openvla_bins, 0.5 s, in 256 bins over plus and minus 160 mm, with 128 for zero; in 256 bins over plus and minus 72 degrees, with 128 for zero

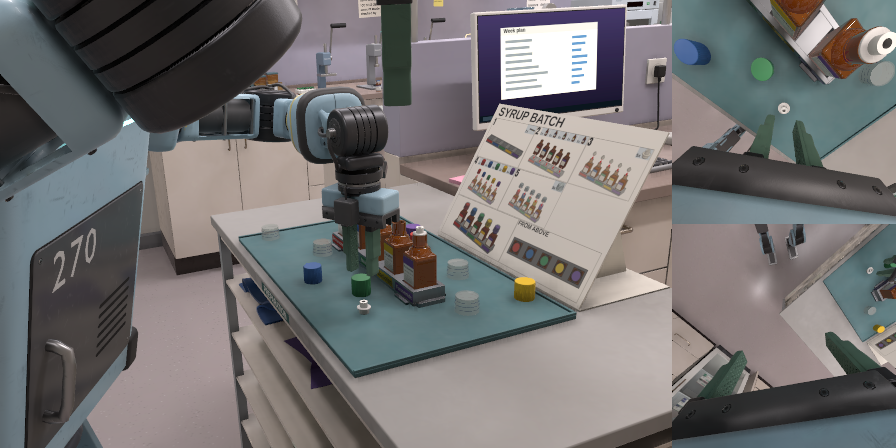R 52 -121 543, 5 95 31, 9 -31 95, 110. L 41 63 986, 5 95 31, 79 15 -59, 27. Base. Camera 457, -5 -95 -31

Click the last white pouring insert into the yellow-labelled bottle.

128 128 128 128 128 128 255 128 137 130 128 128 128 62 128 128 128
